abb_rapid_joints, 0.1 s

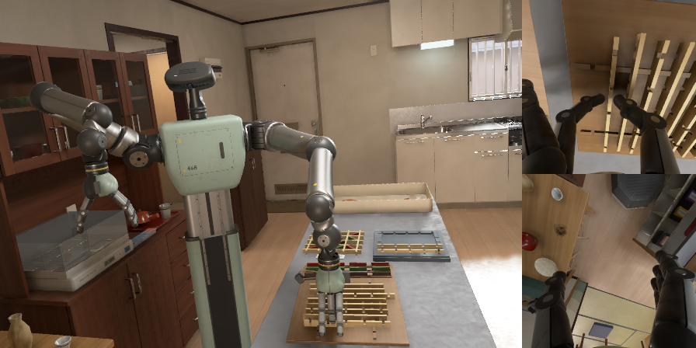R joints -22 134 30 120 -68 34 57, 445 -328 356, 0 0 -100, 0 100 0, 126, tips 0 -75 145, 23 74 147, 0 74 147, -23 74 147. L joints 86 23 -115 55 -64 11 101, 656 246 44, 2 -1 -100, -91 42 -2, 12, tips 0 16 145, 23 -102 129, 0 -14 146, -23 -103 129. Torso joints 829. Base. Camera 1659 -128 687, -96 20 -20, 23 97 -11
T_ROB_R: MoveAbsJ [-22.5,133.7,30.3,120.1,-67.7,33.7,57.2], vmax, fine, tool0;
T_ROB_R: g_MoveTo 126.1;
T_ROB_R: Set_thumb [0.0,-75.3,145.1];
T_ROB_R: Set_index [23.0,73.6,146.7];
T_ROB_R: Set_middle [0.0,73.6,146.7];
T_ROB_R: Set_ring [-23.0,73.6,146.7];
T_ROB_L: MoveAbsJ [85.5,22.7,-115.3,55.4,-63.7,11.2,101.3], vmax, fine, tool0;
T_ROB_L: g_MoveTo 11.6;
T_ROB_L: Set_thumb [0.0,15.7,145.2];
T_ROB_L: Set_index [23.0,-102.3,129.4];
T_ROB_L: Set_middle [0.0,-13.6,146.2];
T_ROB_L: Set_ring [-23.0,-102.5,128.8];
Set_torso [829.4];
Set_base [0.0,0.0,0.0];

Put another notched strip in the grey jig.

T_ROB_R: MoveAbsJ [-22.4,133.7,30.3,120.2,-67.7,33.7,57.2], vmax, fine, tool0;
T_ROB_L: MoveAbsJ [84.7,22.4,-115.4,54.6,-63.1,11.0,101.0], vmax, fine, tool0;
T_ROB_L: g_MoveTo 11.3;
T_ROB_L: Set_thumb [0.0,14.7,145.2];
T_ROB_L: Set_index [23.0,-102.3,129.5];
T_ROB_L: Set_middle [0.0,-13.7,146.1];
T_ROB_L: Set_ring [-23.0,-102.6,128.8];
